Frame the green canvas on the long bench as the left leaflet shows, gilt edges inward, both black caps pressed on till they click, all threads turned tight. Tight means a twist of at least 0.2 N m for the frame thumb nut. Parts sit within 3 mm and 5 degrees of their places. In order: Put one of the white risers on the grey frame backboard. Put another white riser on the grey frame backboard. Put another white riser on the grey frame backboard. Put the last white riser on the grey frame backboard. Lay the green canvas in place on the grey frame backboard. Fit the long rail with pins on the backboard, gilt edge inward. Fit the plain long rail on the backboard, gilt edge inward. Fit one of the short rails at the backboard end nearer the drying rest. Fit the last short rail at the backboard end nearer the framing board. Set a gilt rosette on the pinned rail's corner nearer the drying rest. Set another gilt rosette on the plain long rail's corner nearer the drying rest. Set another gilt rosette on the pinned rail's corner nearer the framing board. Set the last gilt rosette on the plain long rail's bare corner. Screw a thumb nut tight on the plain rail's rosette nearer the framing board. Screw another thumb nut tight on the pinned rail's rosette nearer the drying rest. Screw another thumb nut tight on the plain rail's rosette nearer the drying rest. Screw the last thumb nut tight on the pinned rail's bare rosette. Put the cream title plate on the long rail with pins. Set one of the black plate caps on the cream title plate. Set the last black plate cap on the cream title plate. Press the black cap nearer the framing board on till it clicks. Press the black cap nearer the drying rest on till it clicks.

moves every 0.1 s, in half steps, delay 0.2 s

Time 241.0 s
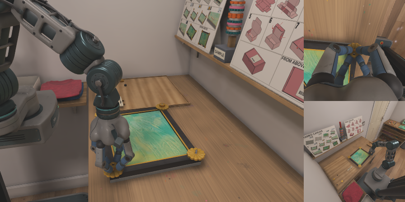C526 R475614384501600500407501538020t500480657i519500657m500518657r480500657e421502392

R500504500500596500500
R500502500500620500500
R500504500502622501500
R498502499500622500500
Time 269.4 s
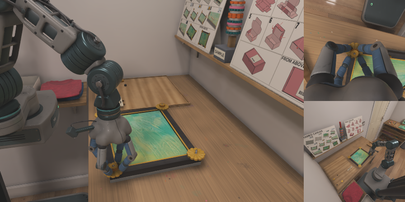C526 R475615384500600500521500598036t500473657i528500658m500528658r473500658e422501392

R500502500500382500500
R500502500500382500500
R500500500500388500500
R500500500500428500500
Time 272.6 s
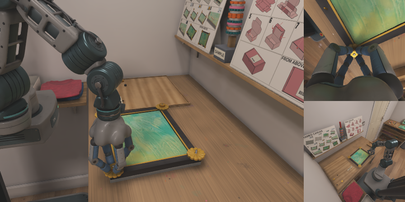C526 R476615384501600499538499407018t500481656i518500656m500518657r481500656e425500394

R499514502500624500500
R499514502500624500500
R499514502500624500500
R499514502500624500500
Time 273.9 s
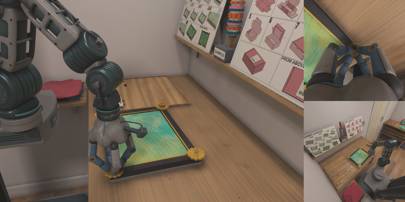C526 R475615384500600500407500464019t500480656i519500657m500518656r481500656e427499397

Rt500496500i504500500r496500500
hold
Ri504500501m500504501r496500501
Rt500496501i505500501
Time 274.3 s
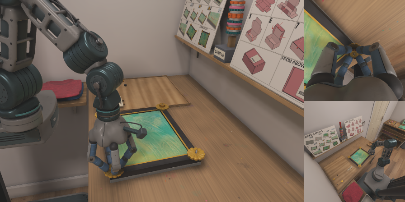C526 R475616383500600500406500466024t500477655i521500655m500520655r478500655e427499397

R501496503i505500502m500505502r496500502
R501466503t500495502i505500502r495500503
R495446520500486500500t500499501i504500501m500504501
R484448553500458500500t500500501r498500501
R478470584500436500500r499500500
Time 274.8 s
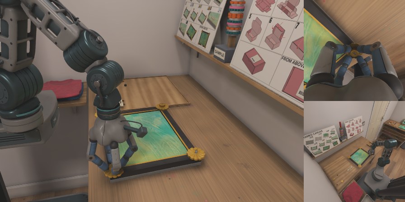C526 R475611384500600500406500466032t500473657i525500657m500525657r474500657e422497399

R477488597499424502500t500499501
R476498601501420503500m500501501e475498507
R475502603502420501500e483500493
R472502603502420501500e490500497
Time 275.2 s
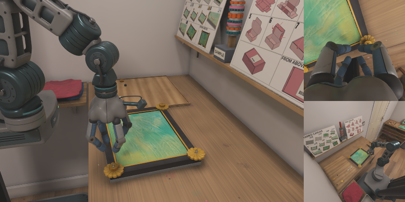C526 R471606401501600499432500427034t500473658i527500657m500526657r473500657e414496403

R474500604502420501500e497500505
R475500605502420501500
R473500602502420501500
R475500603502420501500
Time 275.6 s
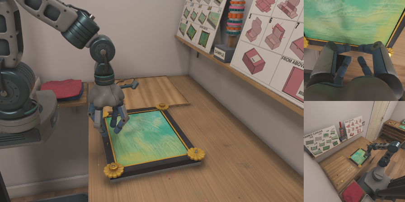C526 R467606420500600499476499403036t500473658i527500657m500527658r473500657e412496403

R474502604502420501500
R474502604500420500500
R475500603500420500500
R475500603502420501500
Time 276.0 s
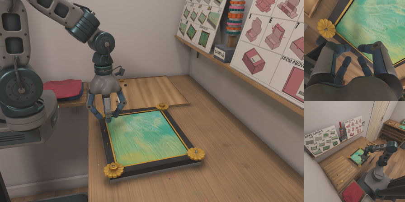C526 R461606445500600500541500409036t500473658i527500657m500527658r473500657e417496411

R475500603502422501500
R475500603500422500500
R474500604500420500500
R474500604502420501500
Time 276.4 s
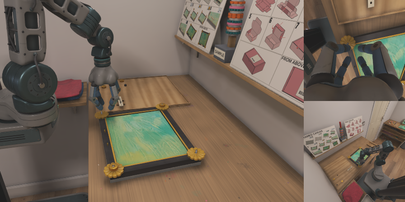C526 R455606466500600500584500446036t500473658i527500657m500527658r473500657e423496422

R474500604502420501500
R474500604500420500500
R474500604500420500500
R475500603502420501500
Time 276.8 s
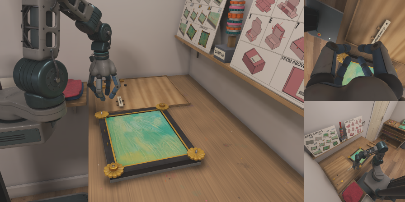C526 R451606486500600500600500494036t500473658i527500657m500527658r473500657e427497433

R475500603502420501500
R474500604500420500500
R473502606501420498500
R474502604501420498500
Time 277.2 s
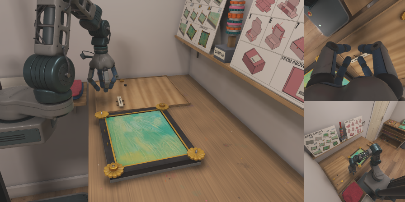C526 R446606507500600500586500551036t500473658i527500657m500527658r473500657e430500450

R475500603502420501500
R475500603502420501500
R474500604502420501500e494536579
R474512595501428498500
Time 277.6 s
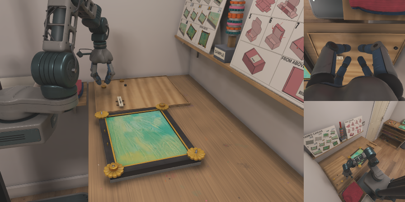C526 R440606532500600500537501593036t500473658i527500657m500527658r473500657e430506473

R479534578501440498500
R487548552501458498500
R495548525502480501500
R499534506502494501500
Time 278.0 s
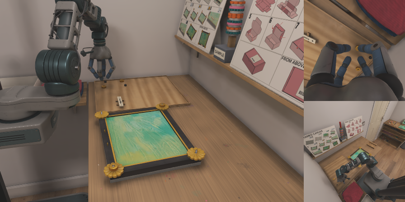C526 R435610551500600499490501599036t500473658i527500657m500527658r473500657e429514488

R501516498
hold
R501500498
hold
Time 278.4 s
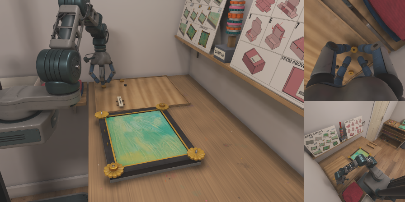C526 R435616553500600499484500599036t500473658i527500657m500527658r473500657e429516490

R500500500
hold
hold
R500514500
R500530500
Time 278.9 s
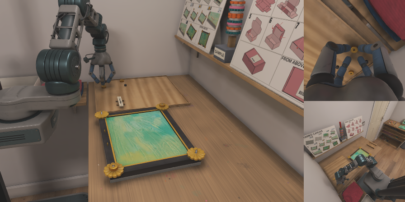C526 R435616553500600500484500599036t500473658i527500657m500527658r473500657e429516490

R500536500
R500528500
R500516500
hold
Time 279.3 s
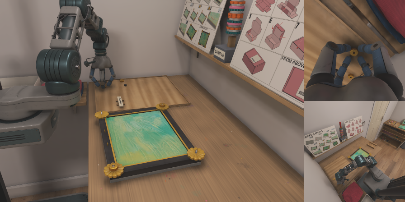C526 R435623553500600500484500599036t500473658i527500657m500527658r473500657e429519492

hold
Rt500506500i496500501m500495500r505500500
hold
Rt500507499i496500500m500494499r505500500
Rt500507499i494500500m500494500r505500500
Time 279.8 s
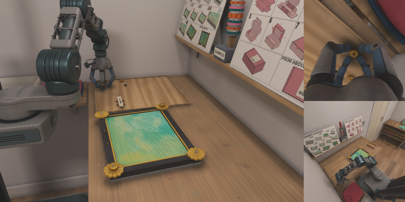C526 R435623553500600500484500599032t500474658i526500658m500525658r475500657e429519492

Rt500506500i494500500m500495500r505500500
Rt500501500m500500499r499500500
Rt500504498i496500498m500495498r505500498
Rt500510495i487500493m500485493r515500493
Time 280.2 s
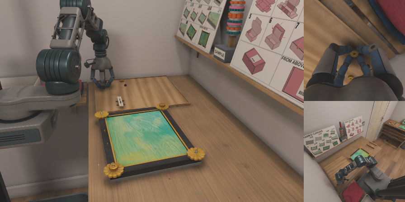C526 R435623553500600500484500599023t500479658i521500658m500521658r479500658e429519492

Rt500515492i479500488m500477488r523500488
Rt500517491i477500486m500475486r525500486
R501496498i477500487
R501470498
